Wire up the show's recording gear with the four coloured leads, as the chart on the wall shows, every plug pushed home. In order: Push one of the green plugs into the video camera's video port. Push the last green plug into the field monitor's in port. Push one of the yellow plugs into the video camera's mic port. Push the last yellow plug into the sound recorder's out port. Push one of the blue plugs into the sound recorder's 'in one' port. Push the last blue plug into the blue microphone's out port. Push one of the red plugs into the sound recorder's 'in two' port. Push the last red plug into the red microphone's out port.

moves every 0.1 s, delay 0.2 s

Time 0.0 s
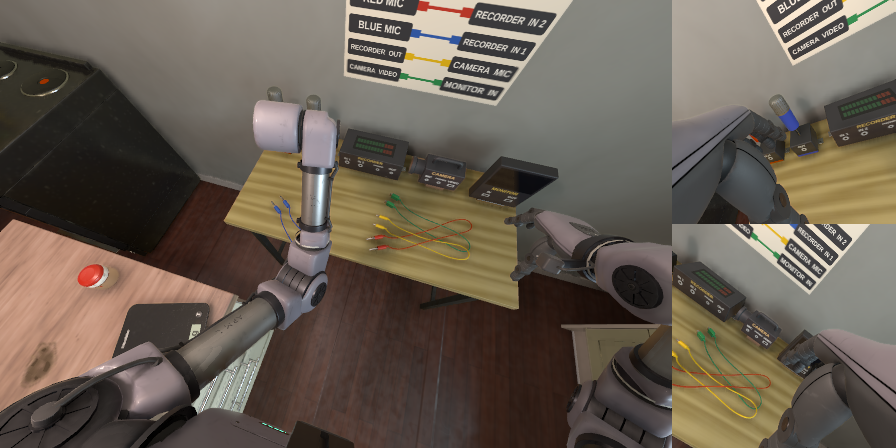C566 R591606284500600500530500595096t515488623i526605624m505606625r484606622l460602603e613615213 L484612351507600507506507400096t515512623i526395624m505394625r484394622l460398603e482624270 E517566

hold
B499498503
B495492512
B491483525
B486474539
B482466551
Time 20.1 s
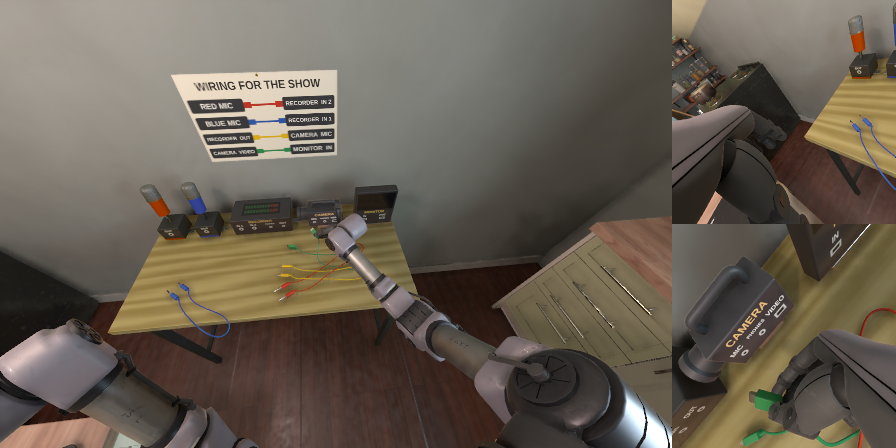C549 R487670388412544518547574547004t515535624i521556625m505552626r488543555l472539551e557642295 L390615268496600509592507461096t515512623i526395624m505394625r484394622l460398603e462627229 E454549

R519499506488511512500
R519499506488511512500
R519499506487511512500
R519499506487510512500l500501500
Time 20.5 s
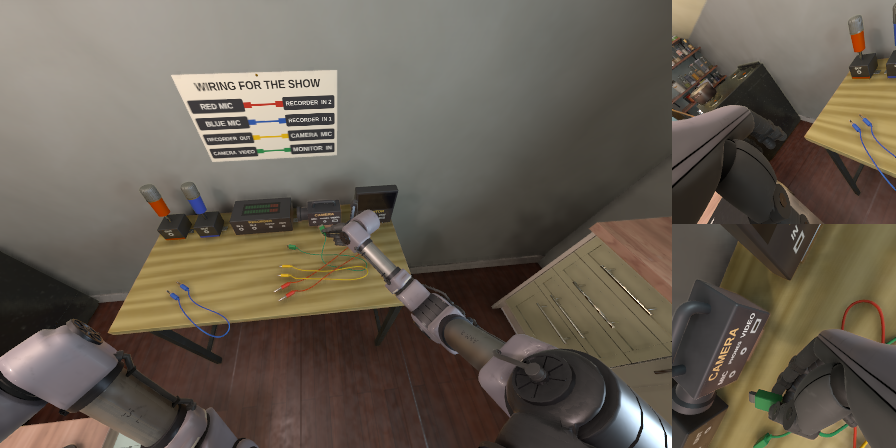C549 R494669391409533525539588526004t515535624i521556625m505552626r488543555l472539551e567640299 L390615268496600509592507461096t515512623i526395624m505394625r484394622l460398603e462627229 E454549

R518500506488510512500
R518501506488511511500
R514506506488511511500
R510513508488510511500
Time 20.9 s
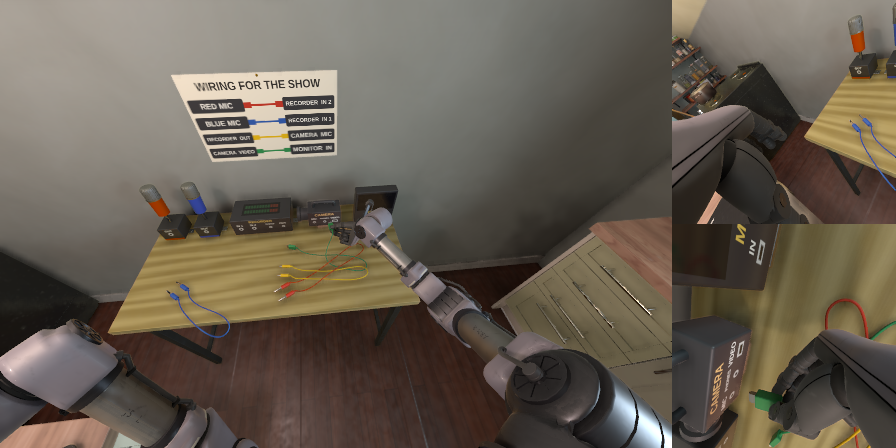C549 R501669393409524533527596508004t515535624i521556625m505552626r488543555l472540551e574638301 L390615268496600509592507461096t515512623i526395624m505394625r484394622l460398603e462627229 E454549

R505517508491508510500
R502516507493506507500
R500511504496503503500
hold
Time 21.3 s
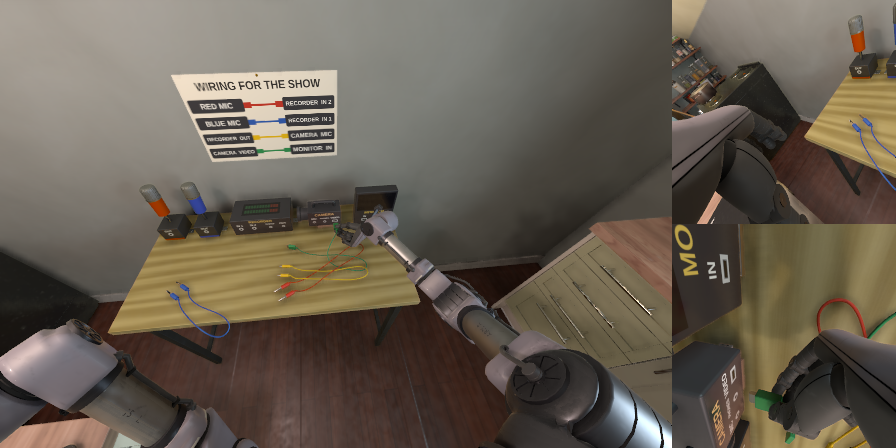C549 R505674397411516543512599489004t515535624i521556625m505552626r488543555l472540551e577635303 L390615268496600509592507461096t515512623i526395624m505394625r484394622l460398603e462627229 E454549

hold
R500500499500500500500
hold
R500503502501500500500
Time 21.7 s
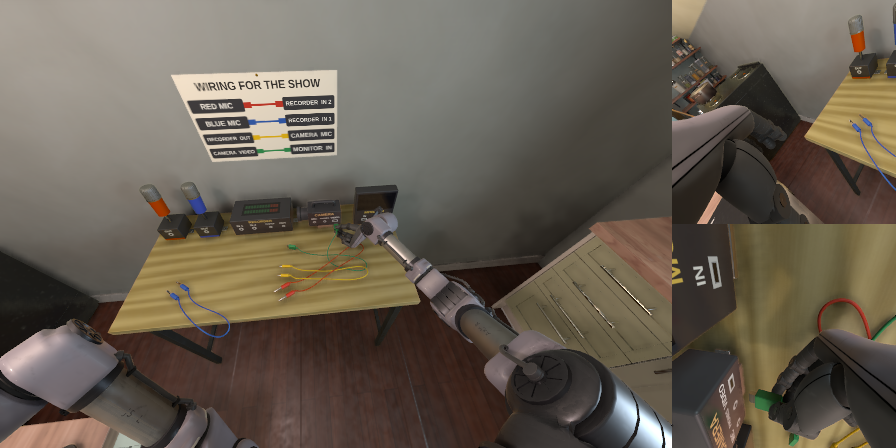C549 R504676397411515543511599487004t515535624i521556625m505552626r488543555l472540551e576635303 L390615268496600509592507461096t515512623i526395624m505394625r484394622l460398603e462627229 E454549

R500507507504499500500
R499510511506498500500
R499511514506497499500
R499509514505498499500
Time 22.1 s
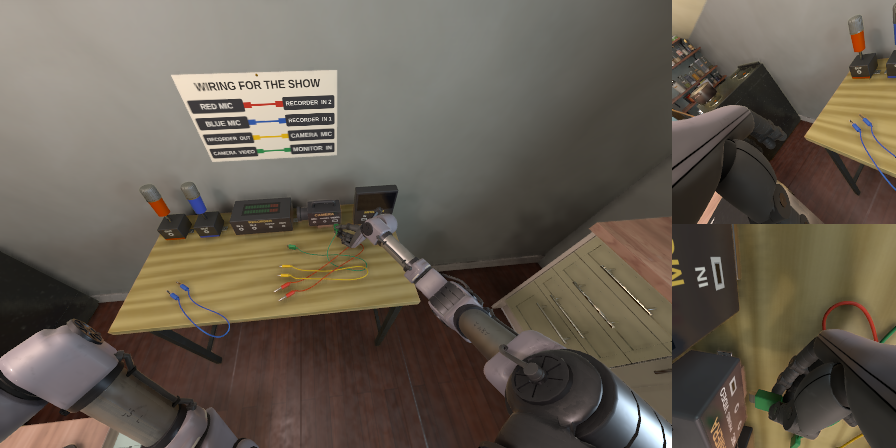C549 R504678400410513543511599492004t515535624i521556625m505552626r488543555l472540551e574635304 L390615268496600509592507461096t515512623i526395624m505394625r484394622l460398603e462627229 E454549

R499504512t504533485i499483493m500482490
R499501509t504531487i499484494m500483491
R499499507
R499498507i499484493m500483490
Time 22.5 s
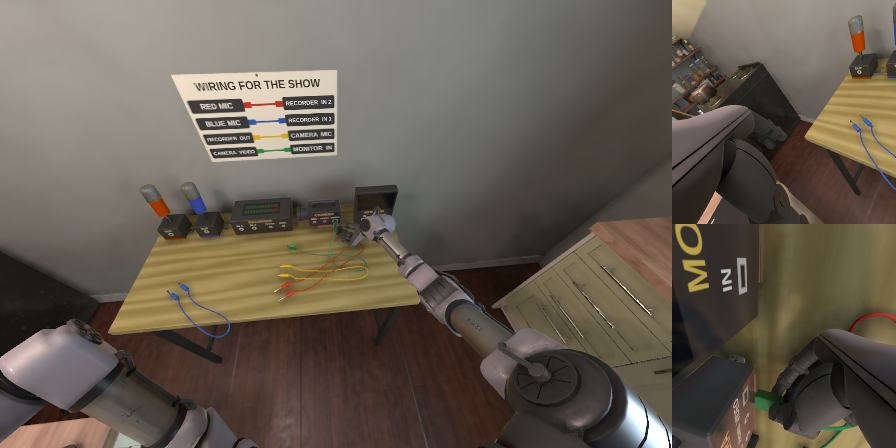C549 R504680404410512541512599497004t515535624i521556625m505552626r488543555l472540551e569634307 L390615268496600509592507461096t515512623i526395624m505394625r484394622l460398603e462627230 E454549

R499497508t504534485i499482492m500481489
R499496509t505538482i498481491m500480488
R498495509t506541479i498479490m500478486
R498494509t507542477i498478489m500477485
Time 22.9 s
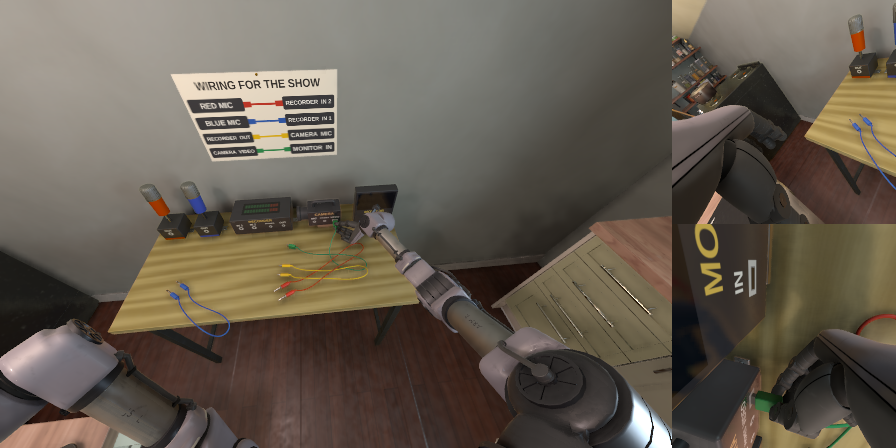C549 R504680406410513541512599496004t513535624i521555625m505553627r488543555l472540551e566632309 L390615267496600509592507461096t515512623i526395624m505394625r484394622l460398603e462627230 E454549

hold
hold
R498493508500501500500
R498492509499501500500
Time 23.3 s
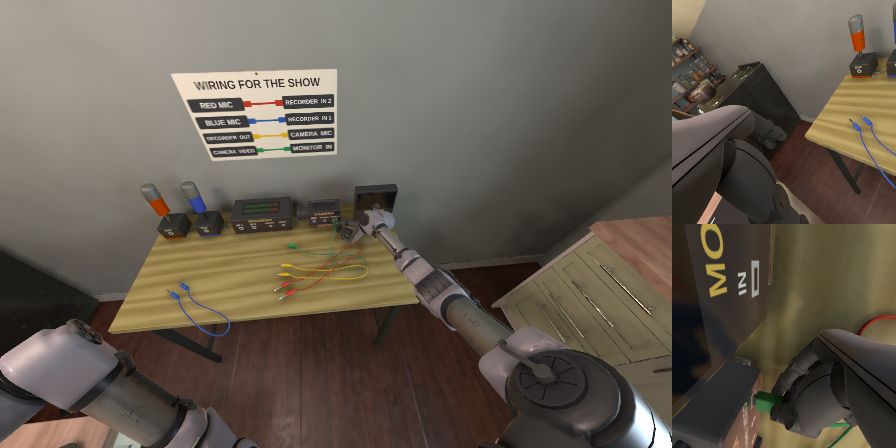C549 R504680407410513541512599496004t513535624i521555625m505553627r488543555l472540551e566631310 L390615267496600509592507461096t515512623i526395624m505394625r484394622l460398603e462627230 E454549

R498492510498501500500
R498491511498501500500
R497492510
R498492510500501501500
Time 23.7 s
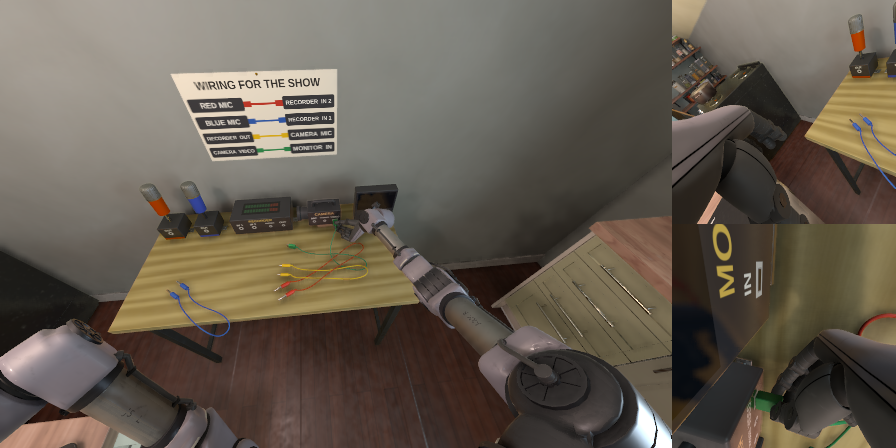C549 R504680408410515541513599492004t513535624i521555626m505553627r488543555l472540551e564630311 L390615267496600509592507461096t515512623i526395624m505394625r484394622l460398603e462627230 E454549

R498491511
R498491512
hold
hold
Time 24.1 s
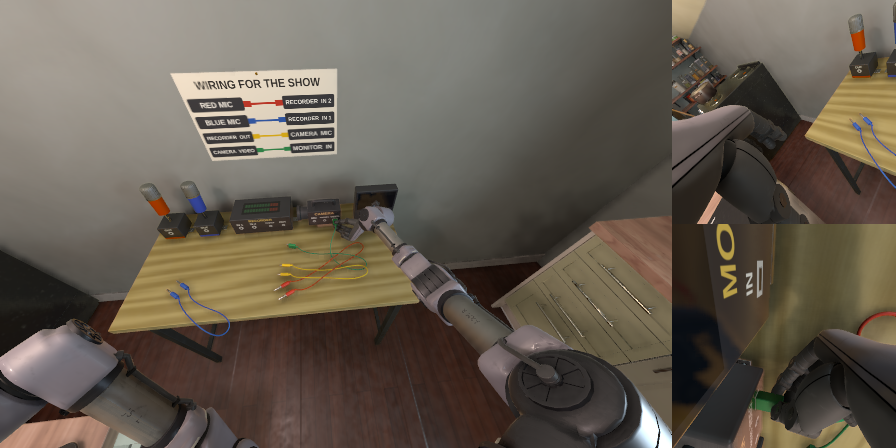C549 R504680408410515540512599490004t513535624i521555626m505553627r488543555l472540551e563629312 L390615267496600509592507461096t515512623i526395624m505394625r484394622l460398603e462627230 E454549

R498493508501501500500
R499496504
R500499501500500500500
R500500498
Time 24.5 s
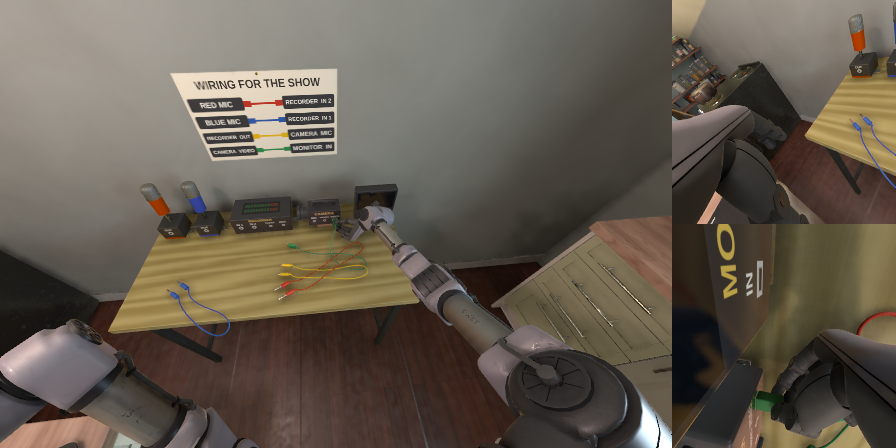C549 R504680408410516541513599490004t513535624i521555626m505553627r488543555l472540551e564629312 L390615268496600509592507461096t515512623i526395624m505394625r484394622l460398603e462627230 E454549

R501501498
R501501498
hold
hold
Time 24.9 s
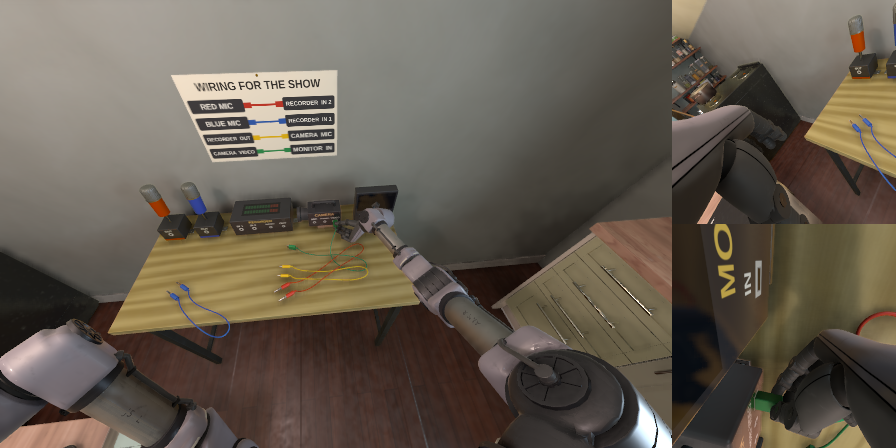C549 R504680407410516541512599490004t513535624i521555625m505553627r488543555l472540551e565630311 L390615268496600509592507461096t515512623i526395624m505394625r484394622l460398603e462627229 E454549

Rt507538481i498481491m500479487r500500501
Rt504521492i499493496m500493494r500499505l500498503
R502500497t502500499i501507499m500508498r500498508l501498506
R503500497t501492500i501511500m500513499r500500507l500499506
R507501496t501489500i501511500m500513499r500499505l500499505
R509498496t500490500i501507500m500508500r500499503
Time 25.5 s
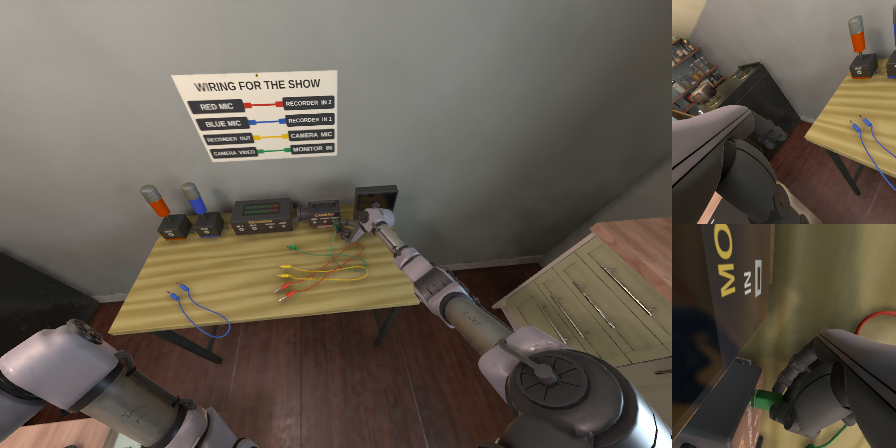C549 R504680406410516540512599490013t515533624i522562625m505560625r489541563l473538557e565630310 L390615268496600509592507461096t515512623i526395624m505394625r484394622l460398603e462627229 E454549

R514495494500500498500t500497500i500502500m500502500r500499502
R518492492500500496500
R520491492501500491500
R519489494502499486500i500499500
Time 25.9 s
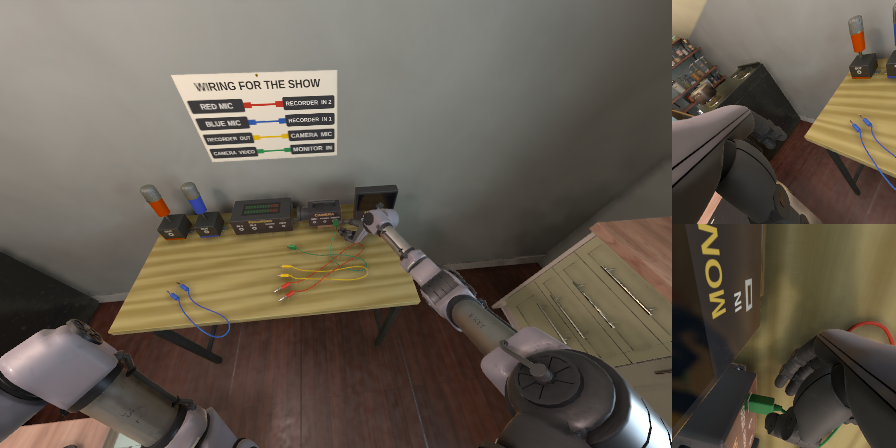C549 R510678404410518541515598489027t515525624i522568625m505568625r489540566l473538559e573632308 L390615268496600509592507461096t515512623i526395624m505394625r484394622l460398603e462627229 E454549

R518488495502499482500t500501500
R516488495502500481500
R510488494504498482500
R502489493505495484500
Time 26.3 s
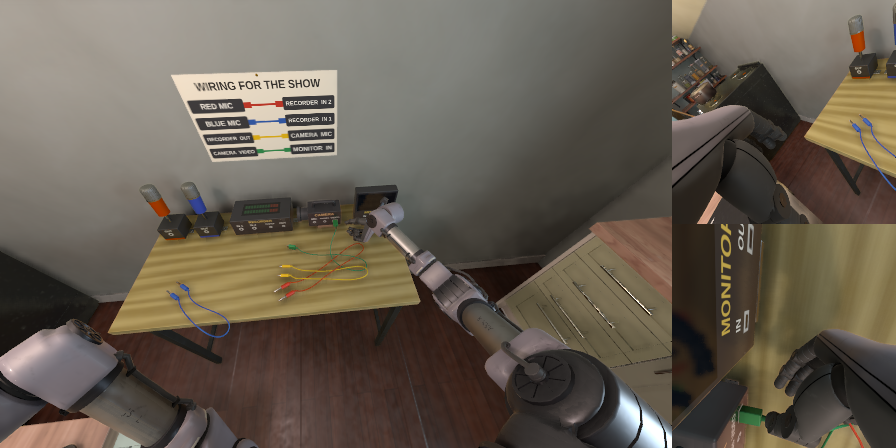C549 R517674402417538541538592492026t515526624i522567625m505567625r489540566l473538559e578632307 L390615268496600509592507461096t515512623i526395624m505394625r484394622l460398603e462627229 E454549

R493490491507492486500
R485490489509489488500
R480492488511487490500
R478493489511486491500
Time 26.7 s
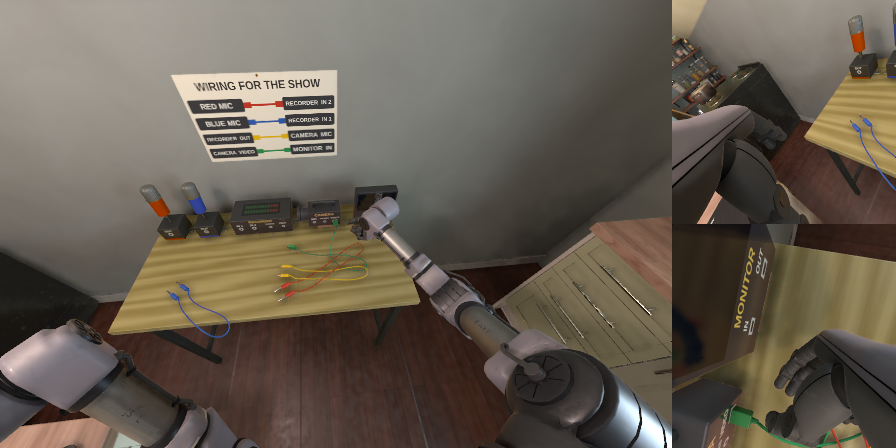C549 R516670398422551537556582506026t515527624i522567625m505567625r489540566l473538559e574635304 L390615268496600509592507461096t515512623i526395624m505394625r484394622l460398603e462627229 E454549

R478494490511485490500
R478496491510485490500
R478497492510486491500
R477498492511486491500
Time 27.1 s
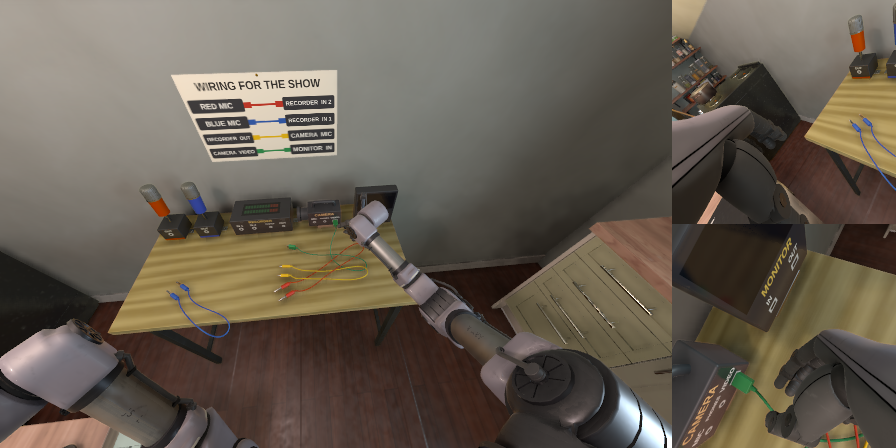C549 R507668393423556529563571530026t515527624i522567625m505567625r489540566l473538559e567639300 L390615268496600509592507461096t515512623i526395624m505394625r484394622l460398603e462627230 E454549

R477498492511486490500
R477499491511485490500
R478499492511486491500
R478500493511486491500
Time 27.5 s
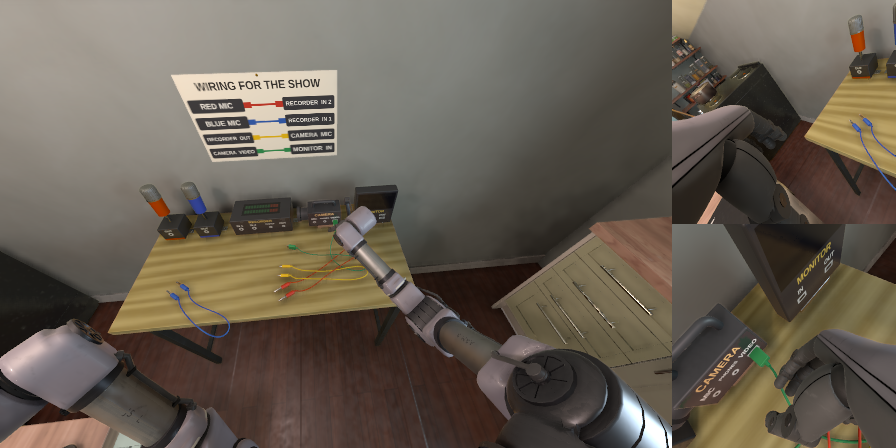C549 R498667390426563522563556554026t515527624i522567625m505567625r489540566l473538559e558642296 L390615268496600509592507461096t515512623i526395624m505394625r484394622l460398603e462627230 E454549

R477501494511486490500
R477502495510486490500
R477503494511485491500
R477503494511485491500
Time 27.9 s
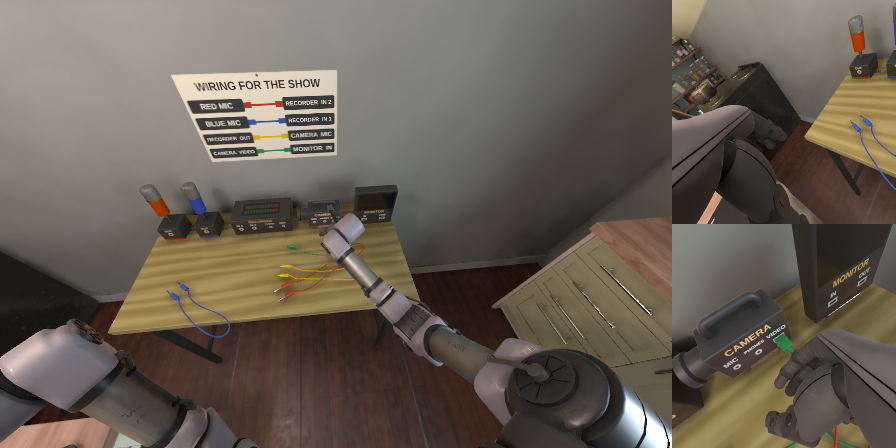C549 R489668387431570517557538573026t515527624i522567625m505567625r489540566l473538559e550644291 L390615268496600509592507461096t515512623i526395624m505394625r484394622l460398603e462627230 E454549

R477504494511486491500
R477504495510486490500
R477506496510486490500
R477507497511486491500
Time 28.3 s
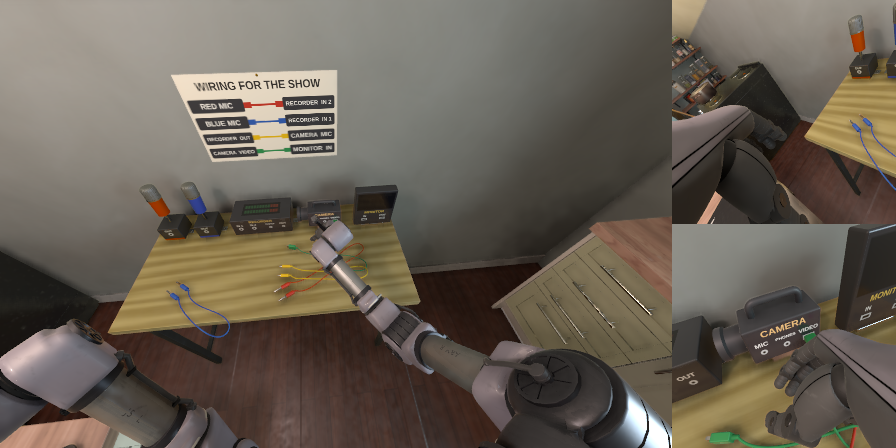C549 R480670384438577515544518588026t515527624i522567625m505567625r489540566l473538559e543645287 L390615268496600509592507461096t515512623i526395624m505394625r484394622l460398603e462627230 E454549

R478509498511486492500
R480509498509487492500
R484507499507491493500
R489505499505494496500
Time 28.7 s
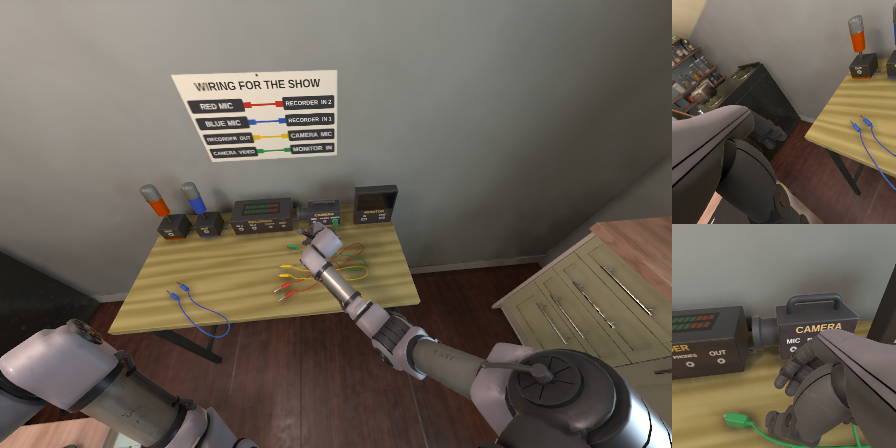C549 R471673383445582515526500597026t515527624i522567625m505567625r489540566l473538559e537644285 L390615268496600509592507461096t515512623i526395624m505394625r484394622l460398603e462627230 E454549

R495503499503497498500
hold
hold
R496503501
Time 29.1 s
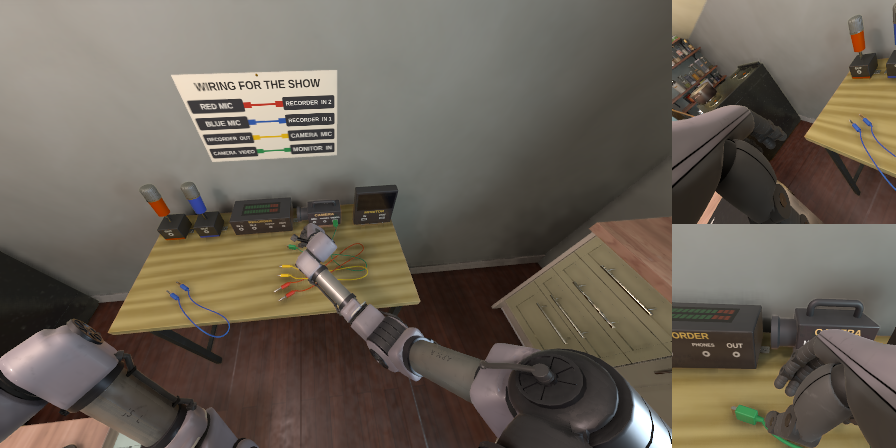C549 R468675383448584516520494598026t515527624i522567625m505567625r489540566l473538559e535644284 L390615268496600509592507461096t515512623i526395624m505394625r484394622l460398603e462627230 E454549

R491507502501500500500t500506499i500498499m500497499
R483512504502499500500t500500501i500500501m500499500
R479517504503499500500t500507498i500497499m500497499r500500499
R483520503t500497501i500501501m500501501r500500501
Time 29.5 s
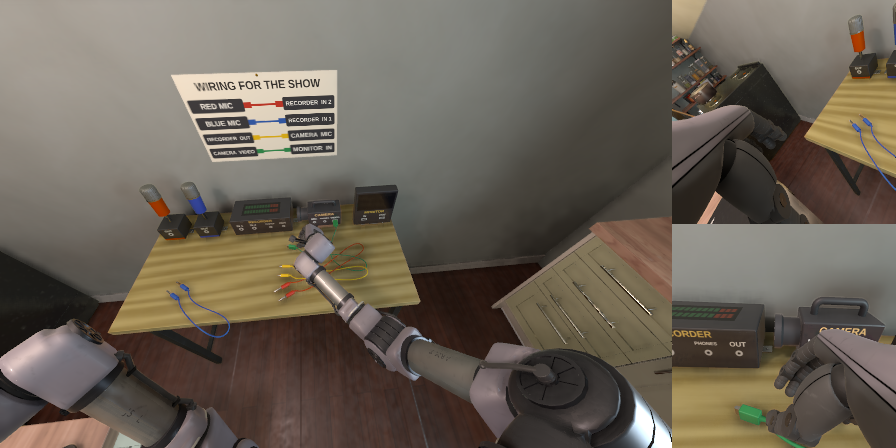C549 R465677384448584517520493598022t515529624i522566625m505566625r489540566l473538559e532642285 L390615268496600509592507461096t515512623i526395624m505394625r484394622l460398603e462627229 E454549

R491520501t500497500i500501500
R497518501501500500500t500496501r500500501
R499515500
R500511500
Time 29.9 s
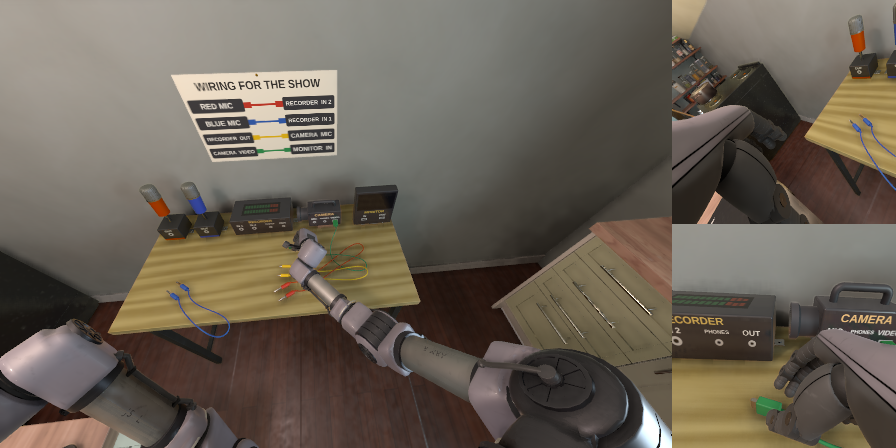C549 R460685385448583518519491598024t515527624i522567625m505566625r489540567l473538559e527639286 L390615268496600509592507461096t515512623i526395624m505394625r484394622l460398603e462627230 E454549

R501507500
R501503500
hold
Rm500502501
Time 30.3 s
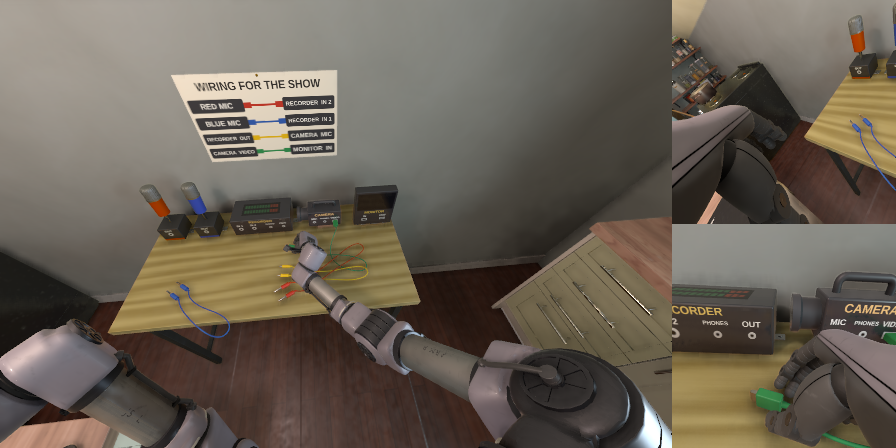C549 R460688385448583519519490598024t515527624i522567625m505565625r489540567l473538559e527639287 L390615268496600509592507461096t515512623i526395624m505394625r484394622l460398603e462627229 E454549

hold
Rt500503500i500499500m500500501
Rt500506500i500496500m500496500
Ri500496500
Rt500505500i500495500m500495500
Rt500505500i500495500m500495500
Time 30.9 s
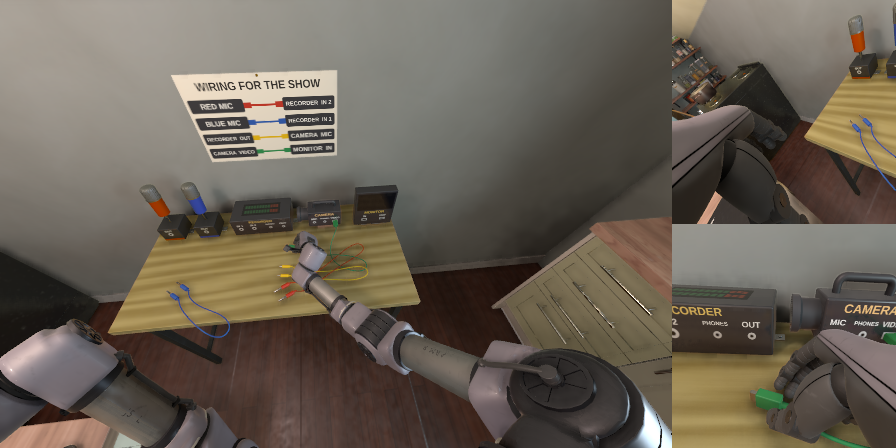C549 R460688385448583519519490598017t515532624i522564625m505564625r489540567l473538559e527639287 L390615268496600509592507461096t515512623i526395624m505394625r484394622l460398603e462627229 E454549

Ri500495500m500495500
Rt500505500i500495500m500495500
R500504498t500500499i500500499m500495500
Rm500494500
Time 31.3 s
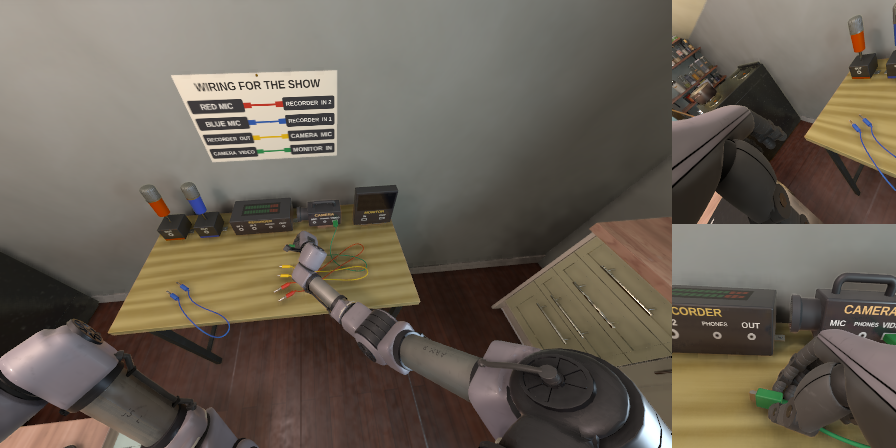C549 R460688385448583519519490598009t515535625i522560626m505560626r489540567l473538559e527639287 L390615268496600509592507461096t515512623i526395624m505394625r484394622l460398603e462627229 E454549

Rm500494500
Ri500501500m500494499
Rt501508498i500498500m500496498r500500499
Rt503524491i499490497m500490494r500500497l500500498
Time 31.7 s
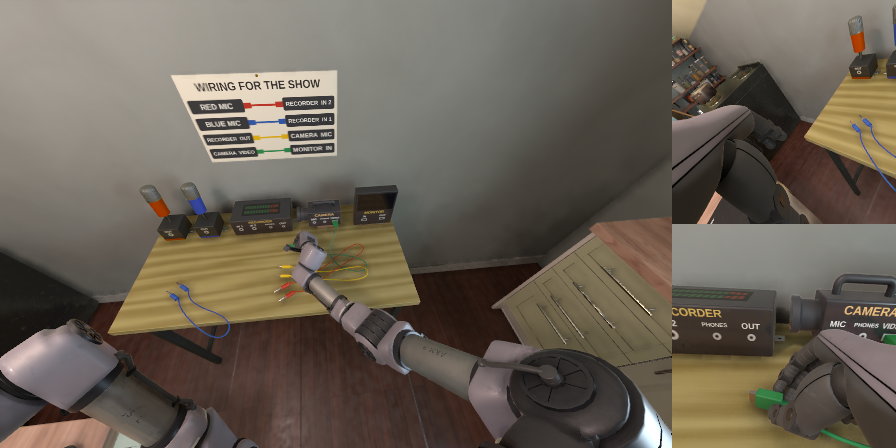C549 R460688386448583519519490598009t515534624i522560625m505556626r489540567l473538559e527639287 L390615268496600509592507461096t515512623i526395624m505394625r484394622l460398603e462627229 E454549

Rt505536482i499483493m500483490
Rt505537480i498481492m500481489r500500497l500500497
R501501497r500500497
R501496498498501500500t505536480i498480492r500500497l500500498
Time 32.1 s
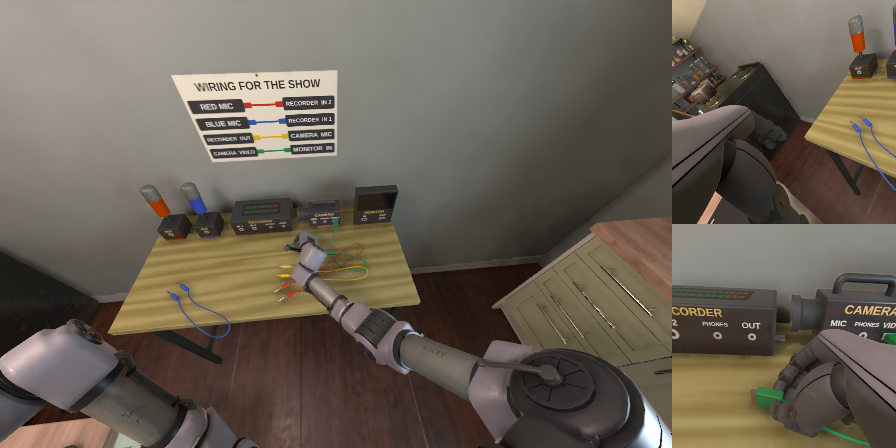C549 R460688385448583519519490598004t515539623i522560625m505556625r489540563l473538557e527639287 L390615268496600509592507461096t515512623i526395624m505394625r484394622l460398603e462627229 E454549

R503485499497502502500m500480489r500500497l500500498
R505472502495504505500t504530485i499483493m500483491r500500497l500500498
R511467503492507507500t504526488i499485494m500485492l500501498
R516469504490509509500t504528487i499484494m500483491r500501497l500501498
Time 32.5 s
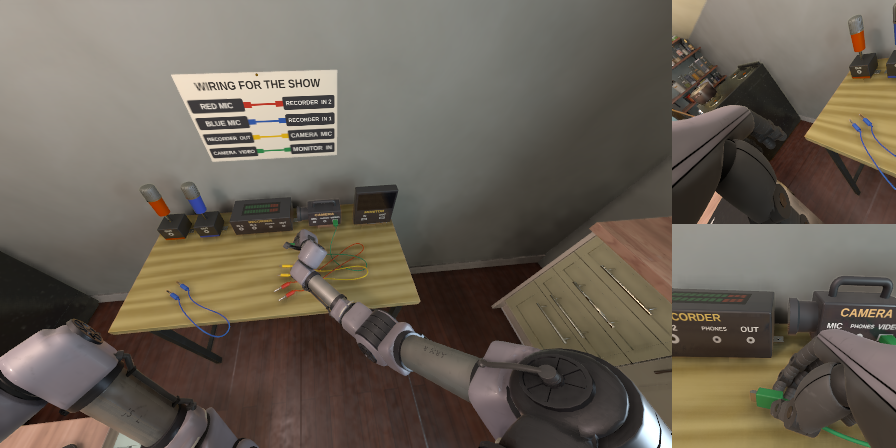C549 R460684385446583518522493597004t514539623i522560625m505556625r489540560l473538555e528639286 L390615268496600509592507461096t515512623i526395624m505394625r484394622l460398603e462627230 E454549

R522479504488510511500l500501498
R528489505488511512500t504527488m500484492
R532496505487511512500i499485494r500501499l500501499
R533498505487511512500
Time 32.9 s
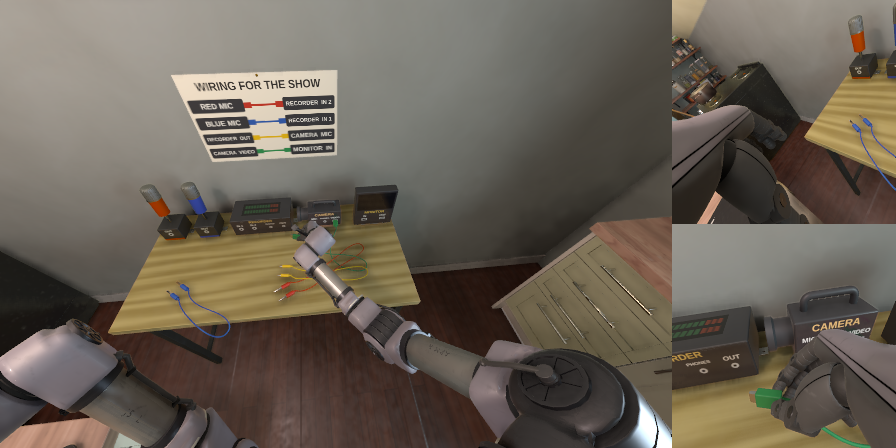C549 R469673387436576513535514592004t514539623i522560625m505556626r488541557l473539552e535642288 L390615268496600509592507461096t515512623i526395624m505394625r484394622l460398603e462627229 E454549

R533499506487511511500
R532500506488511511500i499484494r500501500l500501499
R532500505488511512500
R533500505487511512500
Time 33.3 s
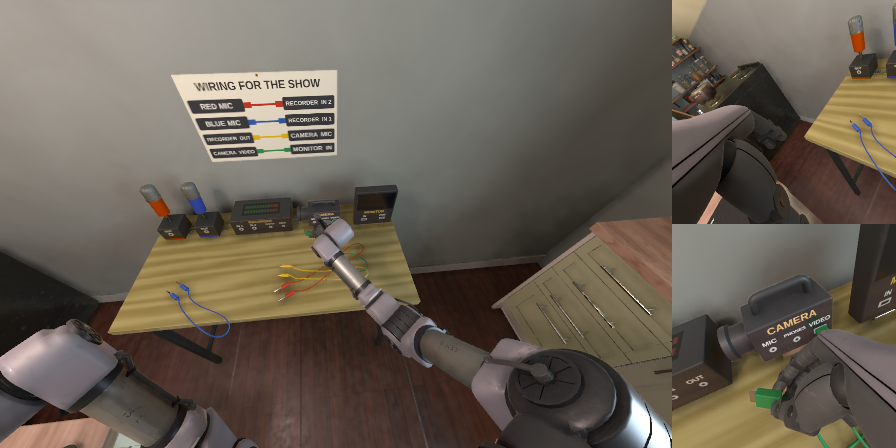C549 R482672389426566511545537581004t514539623i522560625m505556626r488542556l472540551e547643292 L390615268496600509592507461096t515512623i526395624m505394625r484394622l460398603e462627229 E454549

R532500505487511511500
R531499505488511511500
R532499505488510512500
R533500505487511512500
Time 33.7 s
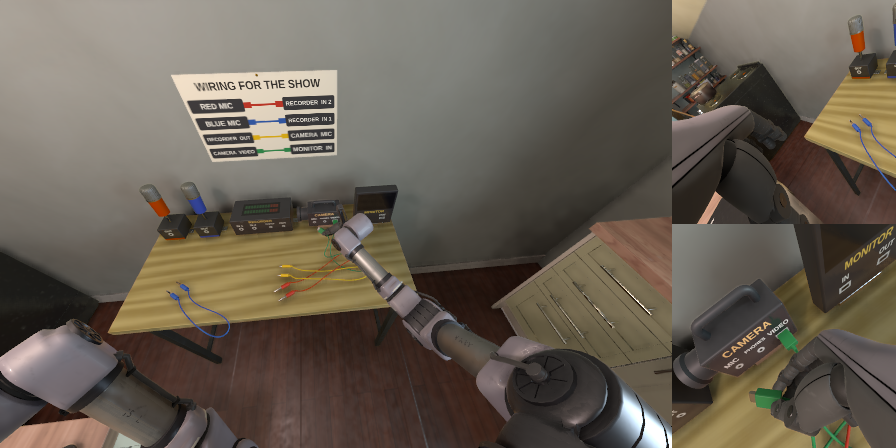C549 R494671391418555513549558565004t514539624i522560625m505556626r488543556l472540550e562642296 L390615268496600509592507461096t515512623i526395624m505394625r484394622l460398603e462627229 E454549

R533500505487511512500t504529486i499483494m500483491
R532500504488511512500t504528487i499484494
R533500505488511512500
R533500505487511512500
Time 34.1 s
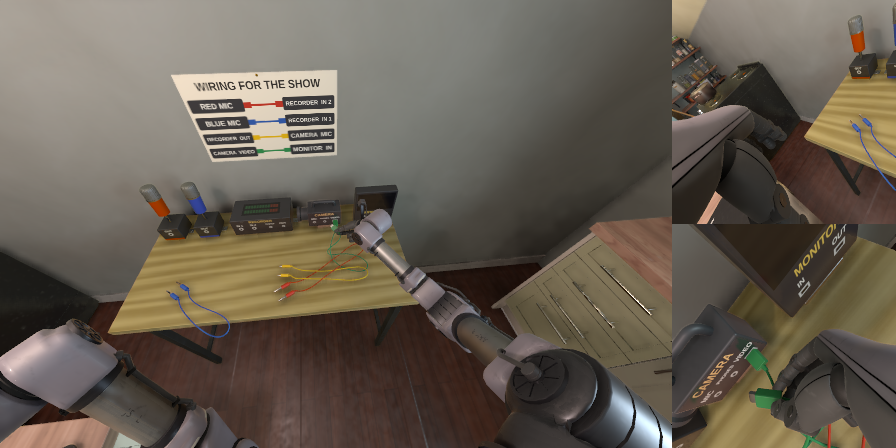C549 R506671393412544517547574548004t514539623i522560626m505556626r488543556l472540550e573639299 L390615268496600509592507461096t515512623i526395624m505394625r484394622l460398603e462627229 E454549

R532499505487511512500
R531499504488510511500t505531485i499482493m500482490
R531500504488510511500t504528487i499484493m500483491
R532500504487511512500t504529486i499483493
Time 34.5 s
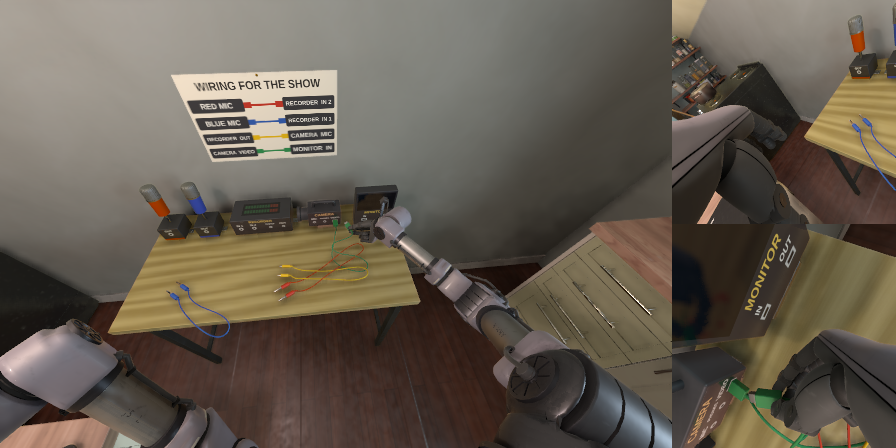C549 R521670395409531526538590524004t514539624i522559626m505556626r488543556l472540550e593631302 L390615268496600509592507461096t515512623i526395624m505394625r484394622l460398603e462627229 E454549

R531501504487511512500t504528487i499484493
R528503505488511512500i499484494
R520510506489510511500
R513516507489509510500
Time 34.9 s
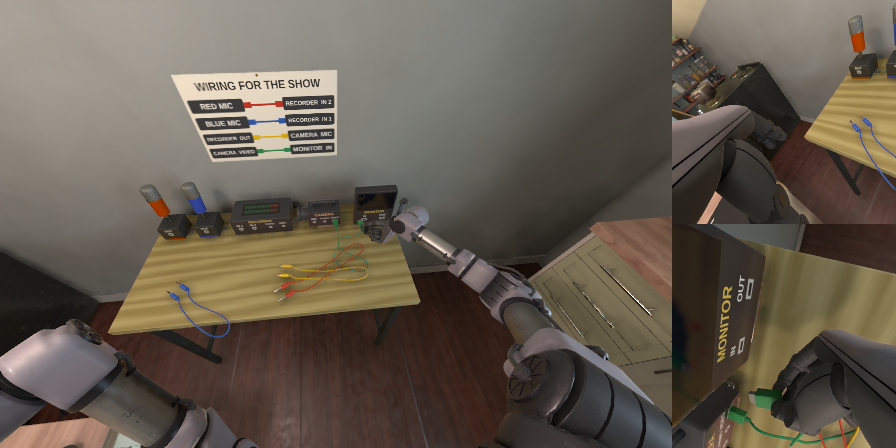C549 R533670397409521536523597502004t514539624i522559625m505556626r488543556l472540550e604621304 L390615268496600509592507461096t515512623i526395624m505394625r484394622l460398603e462627229 E454549

R506517507492507508500
R502514506495504505500
R500509503497502502500
hold
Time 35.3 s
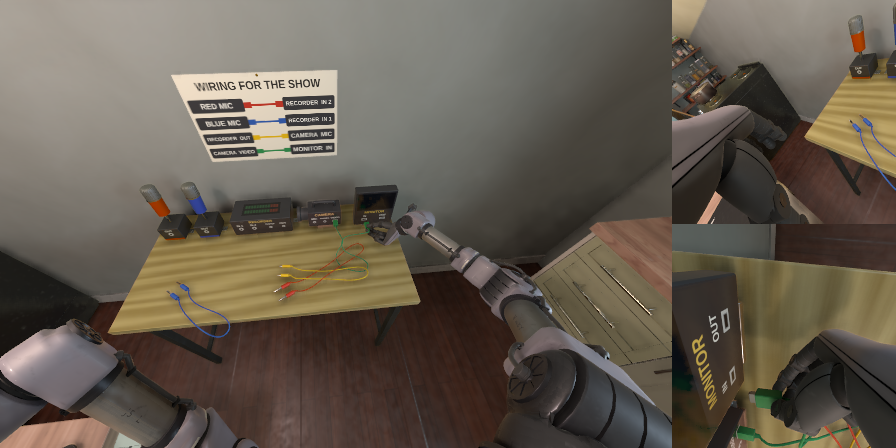C549 R537676400411515543511599488004t514539624i522559626m505556626r488543556l472540550e601623305 L390615268496600509592507461096t515512623i526395624m505394625r484394622l460398603e462627229 E454549

hold
R499504504500503499500
R498508508500505498500
R496509511500506498500
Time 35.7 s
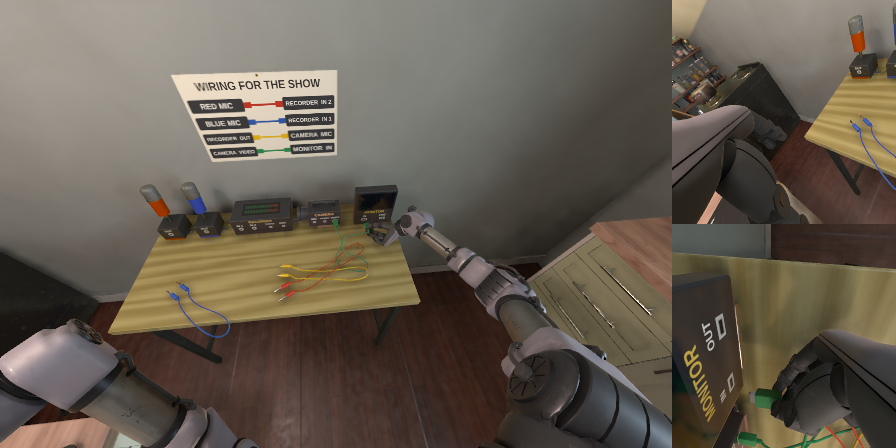C549 R537677401412516544511599487004t514539624i522559626m505556626r488543556l472540550e599624306 L390615268496600509592507461096t515512623i526395624m505394625r484394622l460398603e462627229 E454549

R497507513500505498500
R498504512500503498500
R499501510
R500500508
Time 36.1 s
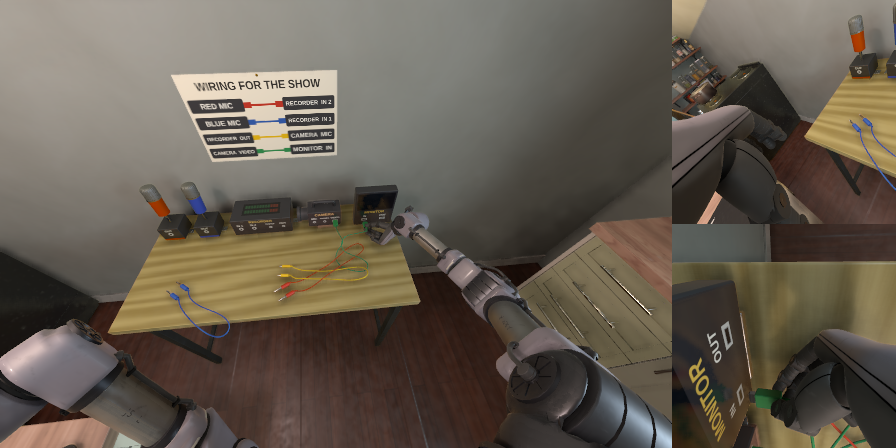C549 R536680406415518550513598486004t514539624i522559626m505556626r488543556l472540550e592627307 L390615268496600509592507461096t515512623i526395624m505394625r484394622l460398603e462627230 E454549

R500499507
R499498507
R499496508t505531485i499482493m500481490
R498495509t506535481i498480491m500479488
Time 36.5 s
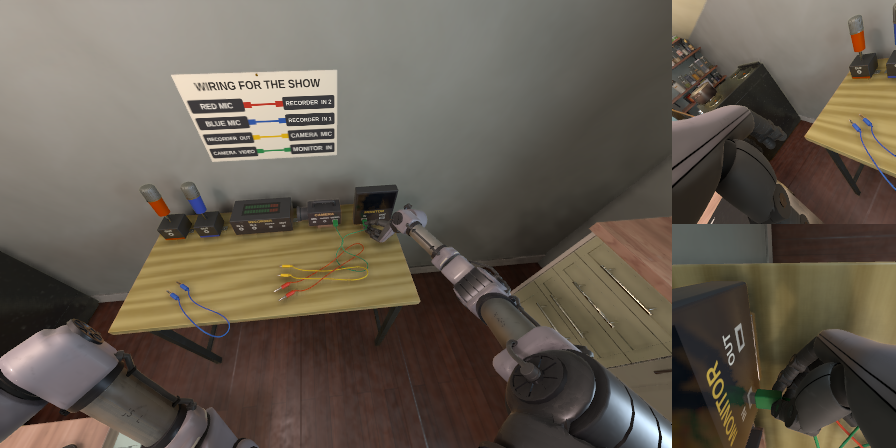C549 R535681409415519550513598486004t514539623i522559626m505556626r488543556l472540550e589626309 L390615267496600509592507461096t515512623i526395624m505394625r484394622l460398603e462627230 E454549

R499495509t507538478i498478490m500477486
Rt507538479m500477487
hold
hold
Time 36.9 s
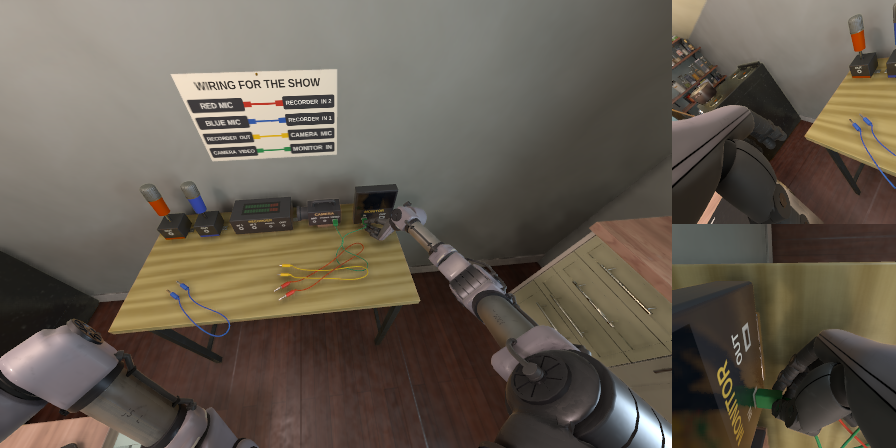C549 R535680410415519550514598485003t514539623i522559626m505556626r488543556l472540550e587626310 L390615267496600509592507461096t515512623i526395624m505394625r484394622l460398603e462627230 E454549

hold
R498495506
R498495508
R498495508
hold
